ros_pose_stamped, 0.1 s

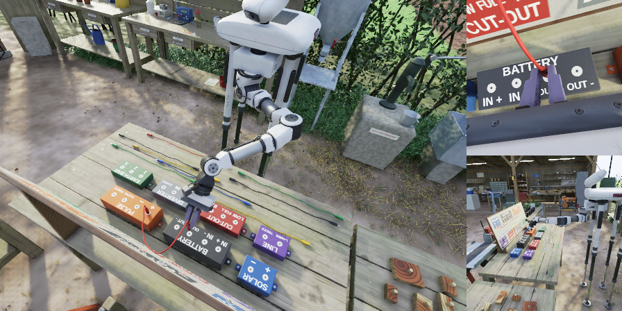R 917 77 133, 67 0 -75, -1 -100 -1, 12. Base. Camera 1208 311 854, -67 -24 -71, -42 90 9
pose: {position: {x: 0.9171, y: 0.0771, z: 0.1331}, orientation: {x: -0.934, y: 0.005, z: -0.357, w: 0.003}}
gripper: {position: 0.0116}
base: {forward: 0.0000, left: 0.0000, turn_left: 0.000}

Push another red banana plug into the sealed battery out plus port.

pose: {position: {x: 0.9149, y: 0.0775, z: 0.1201}, orientation: {x: -0.934, y: 0.005, z: -0.357, w: 0.003}}
gripper: {position: 0.0005}
base: {forward: 0.0000, left: 0.0001, turn_left: 0.000}
